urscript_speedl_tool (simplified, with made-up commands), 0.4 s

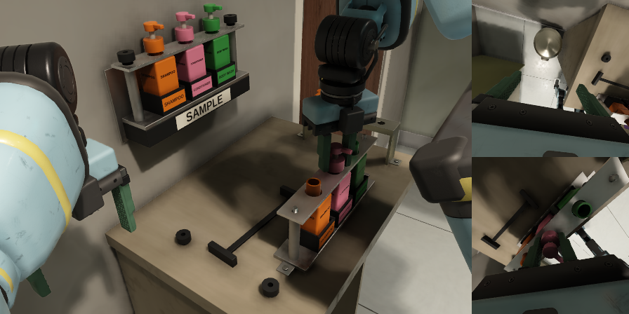R 151 380 570, 0 100 0, 95 0 32, 33. L -195 330 330, 0 100 0, 61 0 79, 110. Base. Camera 1309, -3 54 84, 100 6 0

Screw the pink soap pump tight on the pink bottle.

right: speedl(in_tool([0.000, 0.000, 0.000, 0.00, 0.00, 0.00]), a=5)
right: rq_move(149)
left: speedl(in_tool([0.000, 0.000, 0.000, 0.00, 0.00, 0.00]), a=5)
left: rq_move(0)
set_base([0.000, 0.000, 0.000])
